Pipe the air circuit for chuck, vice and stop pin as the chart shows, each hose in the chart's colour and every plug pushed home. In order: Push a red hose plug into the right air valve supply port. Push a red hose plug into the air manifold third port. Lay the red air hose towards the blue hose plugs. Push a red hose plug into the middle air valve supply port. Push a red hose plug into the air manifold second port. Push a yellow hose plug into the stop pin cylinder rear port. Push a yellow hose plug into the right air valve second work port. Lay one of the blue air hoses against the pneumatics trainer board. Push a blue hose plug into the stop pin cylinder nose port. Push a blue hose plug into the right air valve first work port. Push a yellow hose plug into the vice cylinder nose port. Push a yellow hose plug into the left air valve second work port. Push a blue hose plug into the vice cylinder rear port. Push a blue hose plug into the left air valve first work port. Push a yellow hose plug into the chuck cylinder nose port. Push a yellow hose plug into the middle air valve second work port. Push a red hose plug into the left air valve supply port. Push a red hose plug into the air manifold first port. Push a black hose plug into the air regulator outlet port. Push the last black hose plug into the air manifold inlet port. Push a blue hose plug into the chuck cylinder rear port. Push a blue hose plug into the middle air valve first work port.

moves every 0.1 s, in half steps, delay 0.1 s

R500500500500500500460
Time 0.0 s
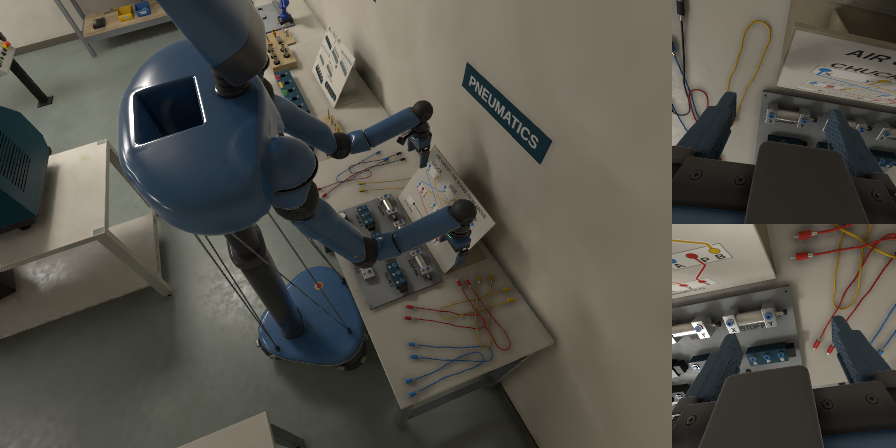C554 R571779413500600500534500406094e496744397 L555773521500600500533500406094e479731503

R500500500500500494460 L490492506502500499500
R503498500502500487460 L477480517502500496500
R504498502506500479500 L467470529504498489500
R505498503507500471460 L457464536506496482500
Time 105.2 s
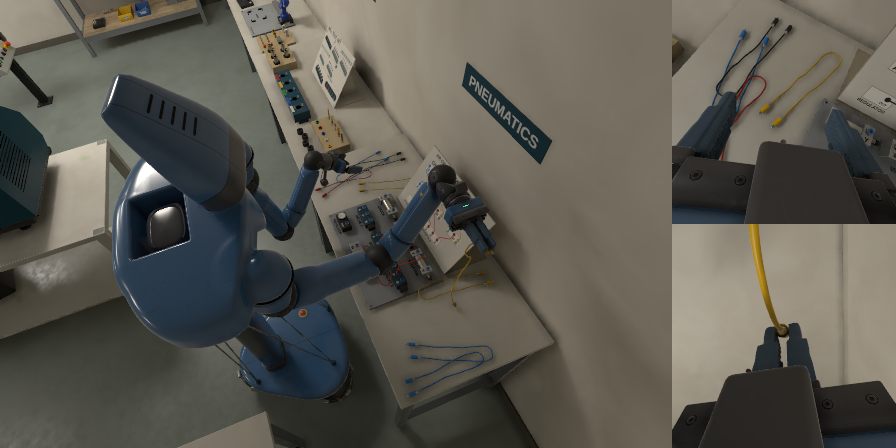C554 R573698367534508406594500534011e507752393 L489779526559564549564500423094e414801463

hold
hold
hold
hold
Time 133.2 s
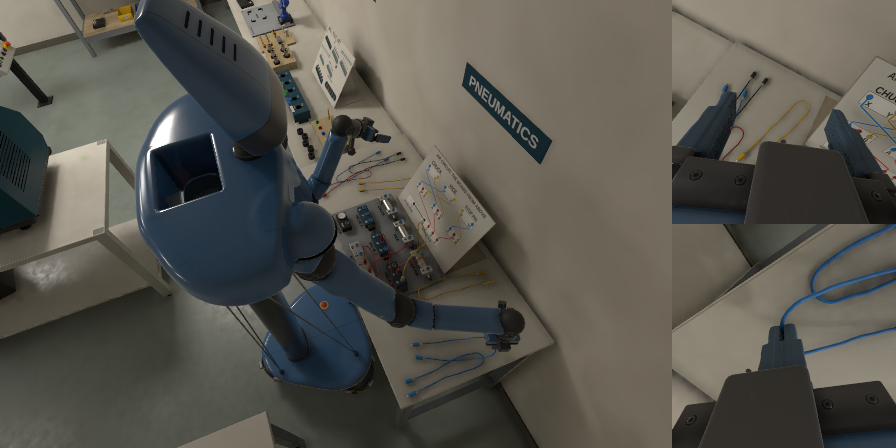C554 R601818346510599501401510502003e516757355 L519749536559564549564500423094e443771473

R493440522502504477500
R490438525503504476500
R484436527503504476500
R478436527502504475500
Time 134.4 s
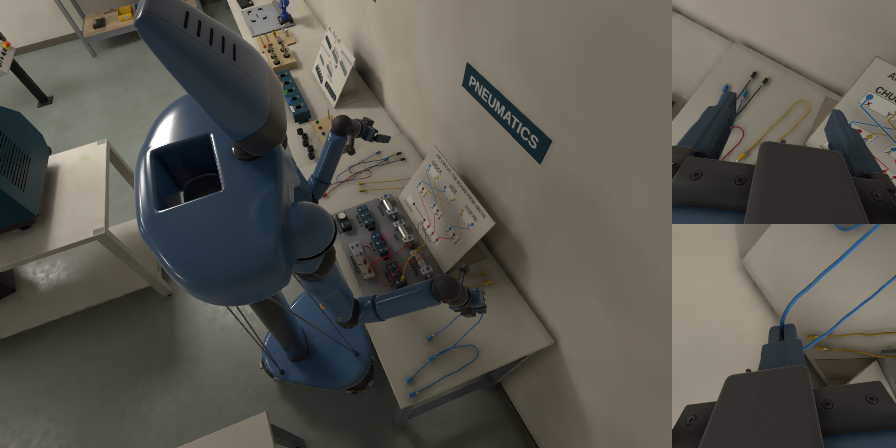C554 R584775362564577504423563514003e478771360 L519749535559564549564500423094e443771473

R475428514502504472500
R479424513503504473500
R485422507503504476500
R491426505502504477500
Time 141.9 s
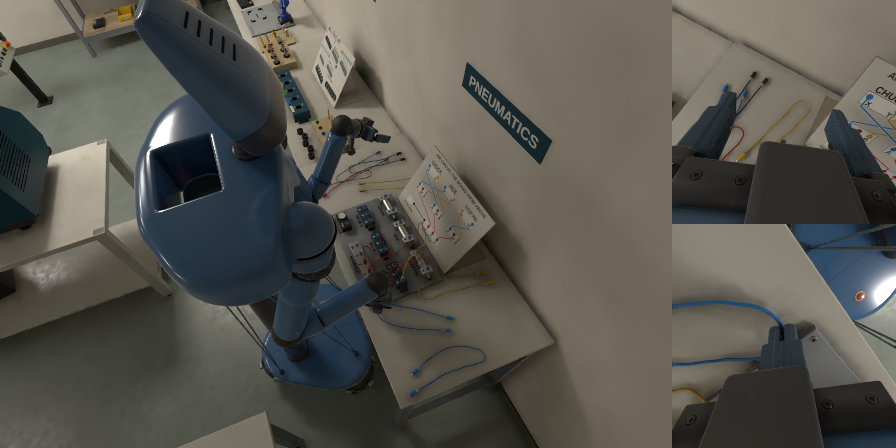C554 R506825381500600500402500518003e435765344 L519749535559564549564500423094e443771473

hold
hold
hold
hold
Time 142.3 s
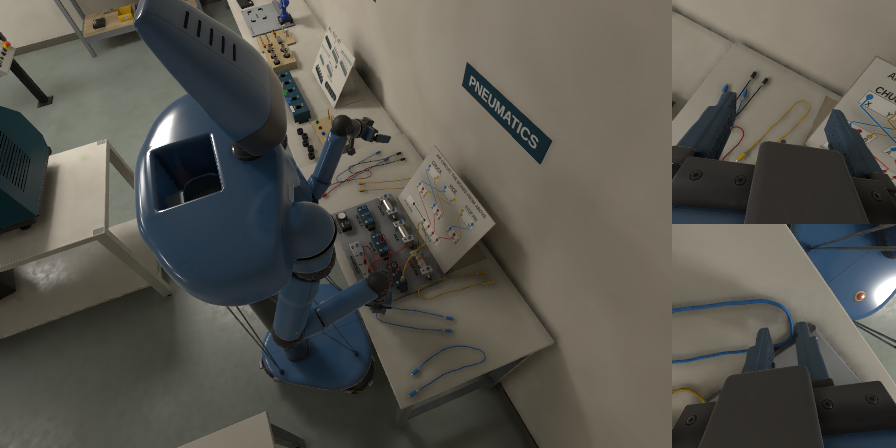C554 R506825381500600500402500518026e435765344 L519749535559564549564500423094e443771473

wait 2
R507476499499490498500
R517452498496478495500
R528448499495464491500
R536452498494454490500
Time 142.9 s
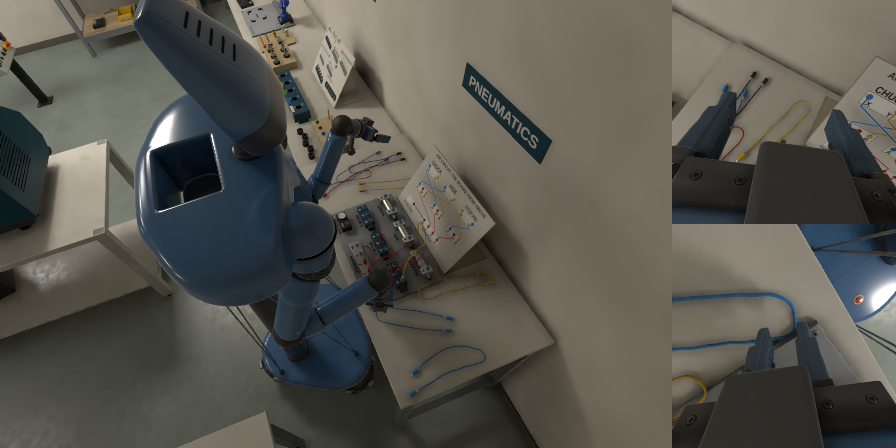C554 R509819381503600498400503506026e437766345 L519749535559564549564500423094e443771473

R534458497489448491500
R536464496489448491500
R536468496489448491500
R533472495487448490500
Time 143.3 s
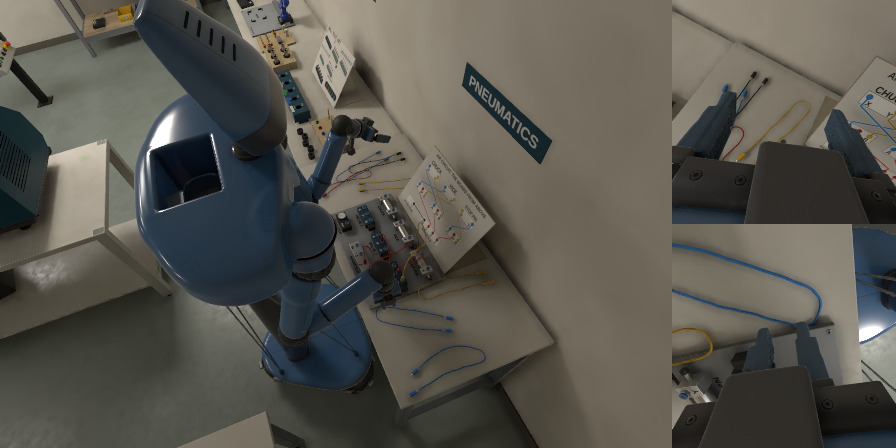C554 R517810381512599495406510466026e441768347 L519749535559564549564500423094e443771473

R533474495485448492500
R532476494484448493500
R532478494484448493500
R530480495482450494500
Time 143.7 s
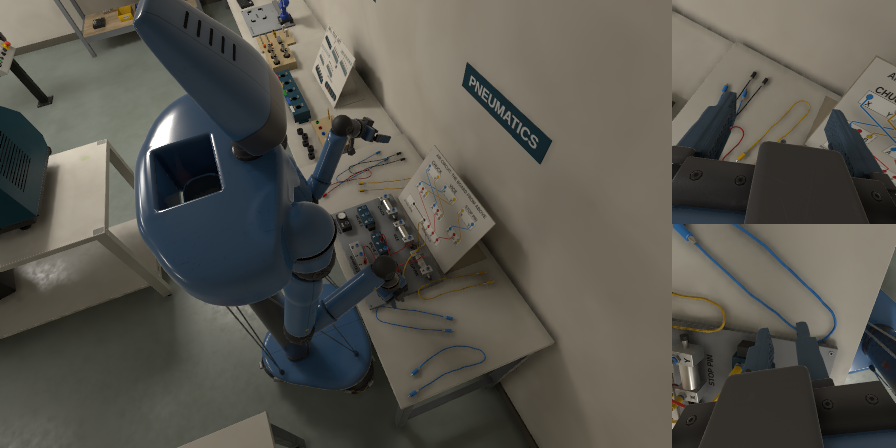C554 R524804379521597490428509431026e445769349 L519749535559564549564500423094e443771473

R530482495479450494500
R530482495479450494500
R530482495479450497500
R529484494477450498500
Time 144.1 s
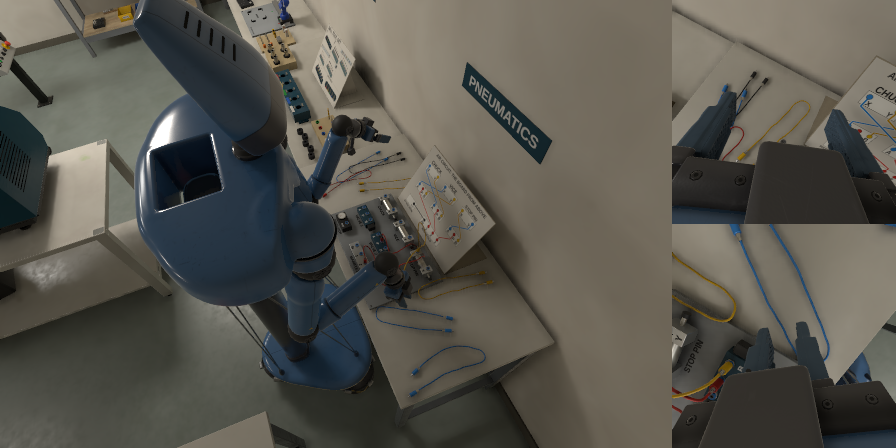C554 R531800378530594485460499408026e448770350 L519749535559564549564500423094e443771473

R529486494476452497500
R529488494475452498500
R526488493473452499500
R526490493473452499500
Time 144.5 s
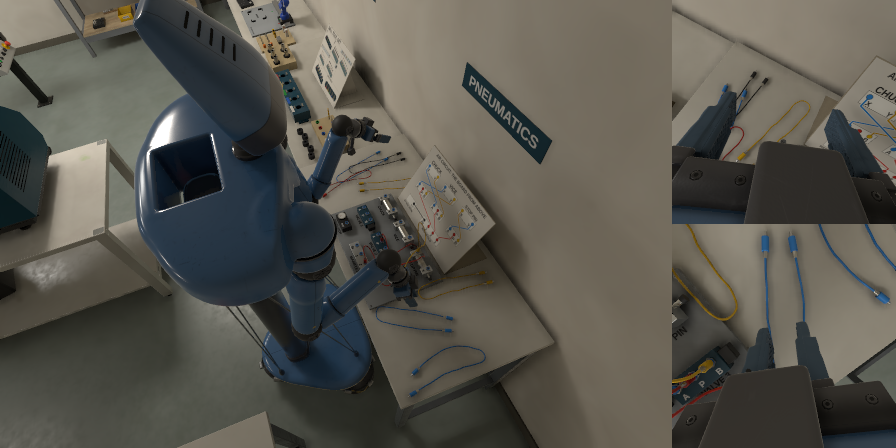C554 R538797377538591481497481402026e450770351 L519749535559564549564500423094e443771473

R525492495473454499500
R525492495472454501500
R525494495470454502500
R525498495467456502500
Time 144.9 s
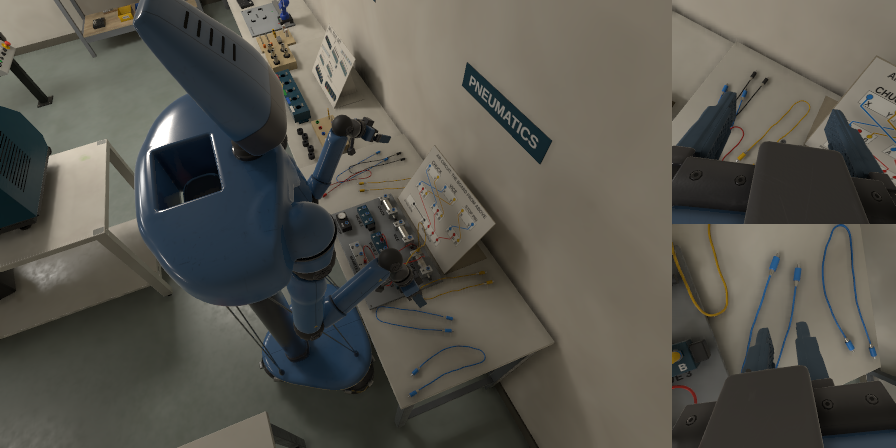C554 R543795376546586477531460414026e451771352 L519749535559564549564500423094e443771473

R522500495467456502500
R522500495469456503500
R522502495467458505500
R520502496467458505500
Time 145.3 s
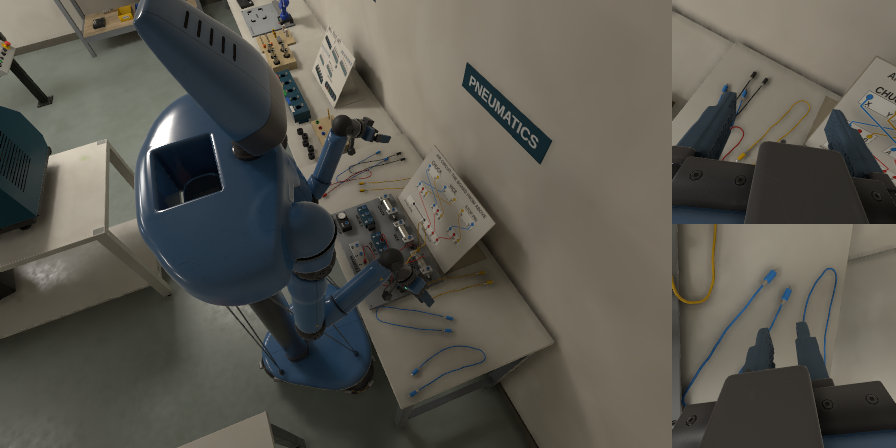C554 R549795375552581473558443442026e452771352 L519749535559564549564500423094e443771473

R519504497466458506500
R520508496464460504500
R519508497464460504500
R516510497464460507500
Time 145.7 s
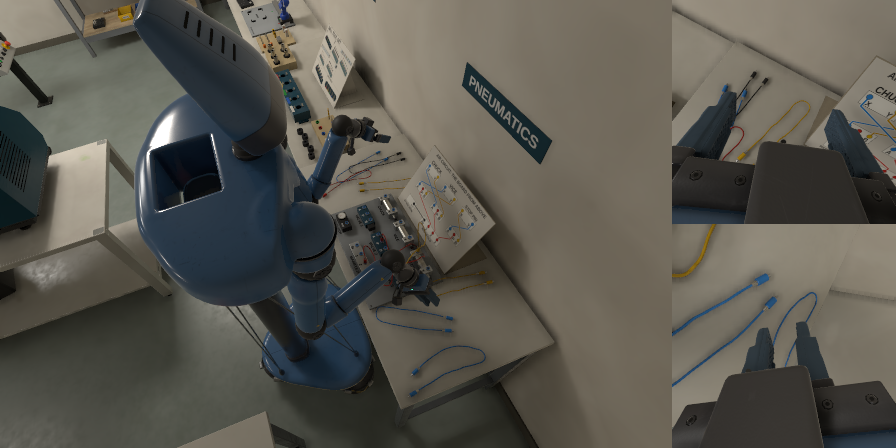C554 R553797374559575469573434480026e452771352 L519749535559564549564500423094e443771473

R516512497464460507500
R516514500464460507500
R516514500462462508500
R514516501462462508500
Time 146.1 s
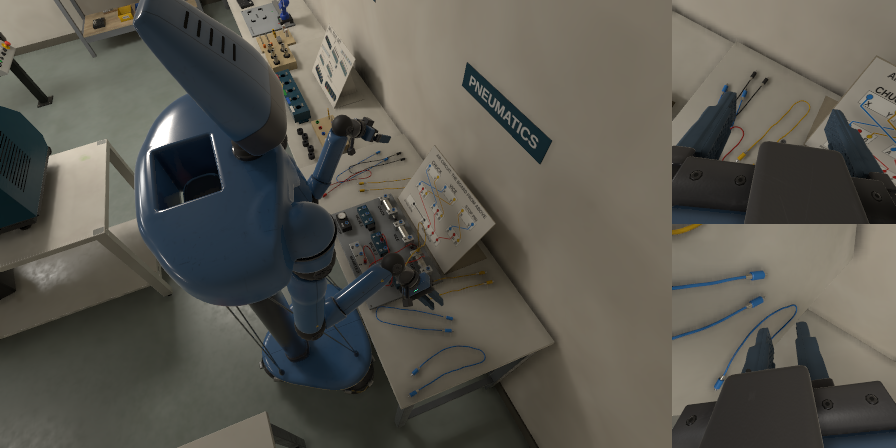C554 R557800374565569468576439522026e452771351 L519749535559564549564500423094e443771473

R511520501462462508500
R511522501462462508500
R511524501462462508500
R510526502462462508500
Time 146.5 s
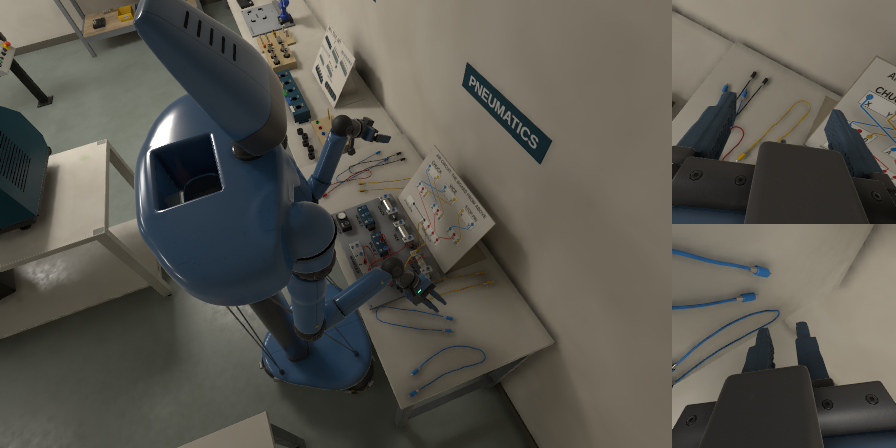C554 R560804374570564468567456559026e451770351 L519749535559564549564500423094e443771473

R508530503462462508500
R507534505462462508500
R505540503462462508500
R505544503464464507500
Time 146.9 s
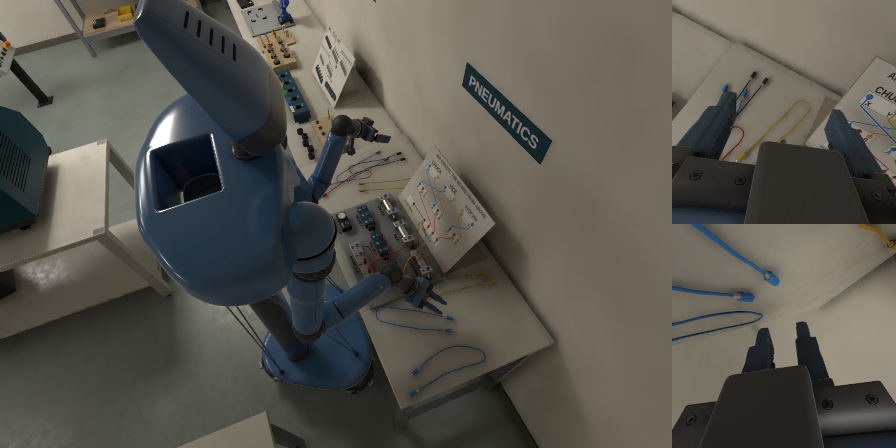C554 R562812375575559471548482586026e450770350 L519749535559564549564500423094e443771473

R507542502474474507500
R507536499485484505500
R504520499493492501500
R500506500
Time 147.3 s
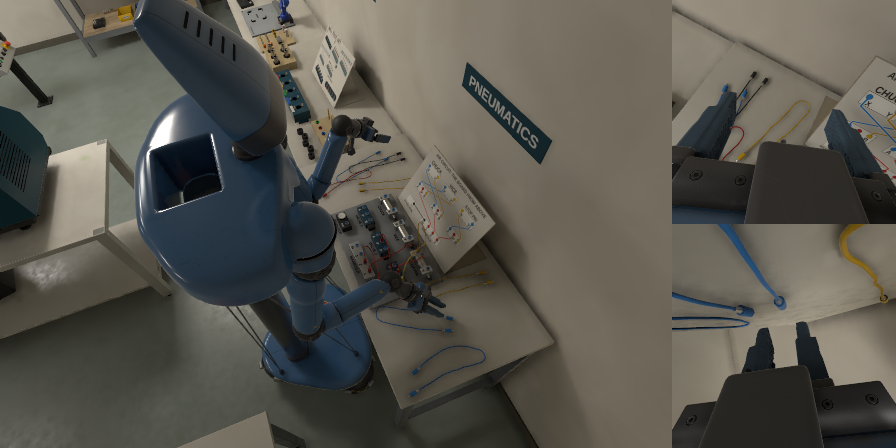C554 R563820375578558474532500595026e450770351 L519749535559564549564500423094e443771473

R498500501500500500500
hold
R503502497500500500496
R518514493
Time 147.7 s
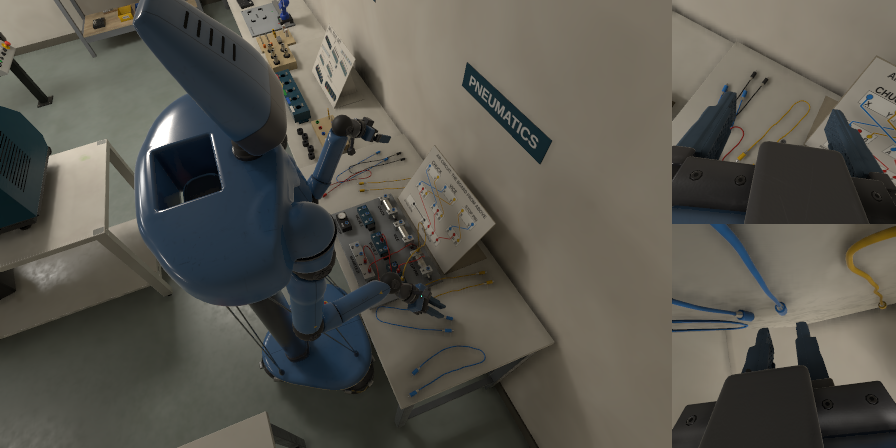C554 R563821375578557474531500595026e450770351 L519749535559564549564500423094e443771473

R532526488
R532528488500498500500
R523524490
R515516495
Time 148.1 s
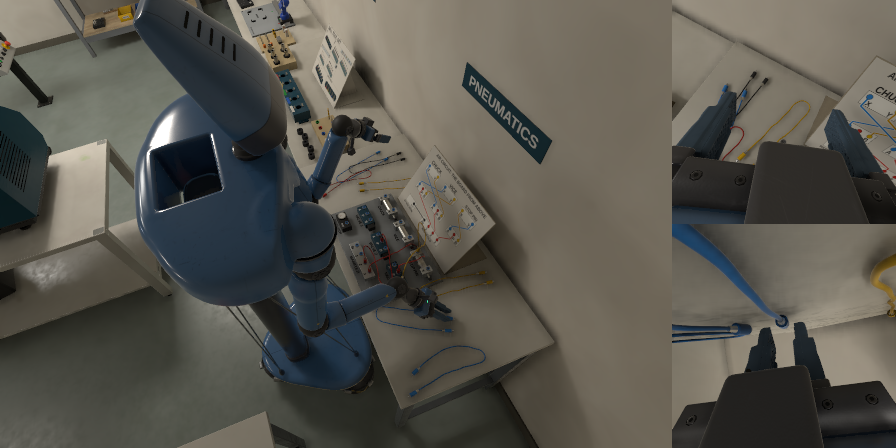C554 R570827373578557475531500595022e454771355 L519749535559564549564500423094e443771473

R506512498
R502506499
hold
hold
